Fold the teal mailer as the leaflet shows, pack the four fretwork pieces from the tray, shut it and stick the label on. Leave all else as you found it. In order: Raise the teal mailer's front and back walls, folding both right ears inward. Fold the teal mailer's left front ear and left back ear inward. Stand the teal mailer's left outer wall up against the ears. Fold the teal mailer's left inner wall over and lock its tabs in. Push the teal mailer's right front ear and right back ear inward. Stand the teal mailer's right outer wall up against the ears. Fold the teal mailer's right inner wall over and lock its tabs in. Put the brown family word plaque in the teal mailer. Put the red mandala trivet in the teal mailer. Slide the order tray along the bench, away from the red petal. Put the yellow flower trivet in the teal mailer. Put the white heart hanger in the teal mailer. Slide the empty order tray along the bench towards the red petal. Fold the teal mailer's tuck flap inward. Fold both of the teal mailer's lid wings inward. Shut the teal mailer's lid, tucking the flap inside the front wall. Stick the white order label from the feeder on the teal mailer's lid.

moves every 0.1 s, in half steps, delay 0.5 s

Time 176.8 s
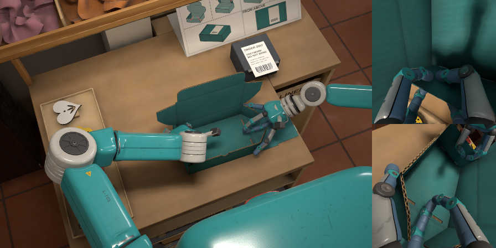C563 R534782390418552476471500596126t500425622i505500623m500577621r496500623e643734380 L486780382482584551585539465016t500513616i510500617m500484619r484500619e433702337

Rt500514505i484500490r516500490
hold
hold
L500496500503500499500
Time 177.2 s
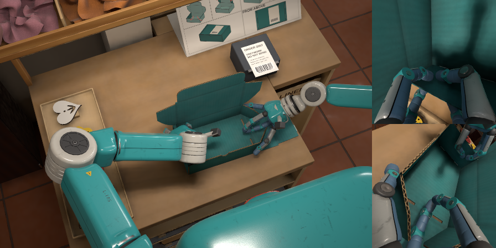C563 R534782391418552476472500596126t500425622i505500623m500577621r496500623e644734380 L486780382482584551585539465016t500513616i510500617m500484619r484500618e433702337

L499496502505500498500
L497498501506498500500
L496498501506498502500m500516490
L496498501508498503500
L494500500508498501500
L494500500508498501500
